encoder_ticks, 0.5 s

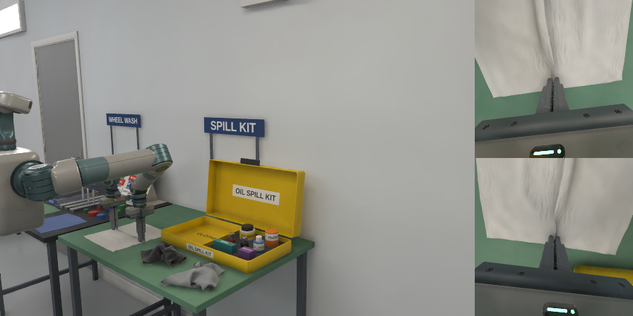R joints 98 16 -124 99 -87 58 -9, 578 -57 14, 0 0 -100, 100 -4 0, 2. L joints 71 40 -84 103 74 -87 -29, 588 203 14, 0 0 -100, -100 4 0, 4. Torso joints 734. Base. Camera -453 -1617 697, 73 66 -16, 67 -74 -1
3165,2233,642,3172,1064,2706,1950,2,2855,2499,1096,3220,2892,1054,1717,4,734,0,0,2048

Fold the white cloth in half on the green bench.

3179,2238,649,3181,1075,2716,1948,2,2867,2501,1104,3228,2905,1040,1720,3,734,0,0,2048
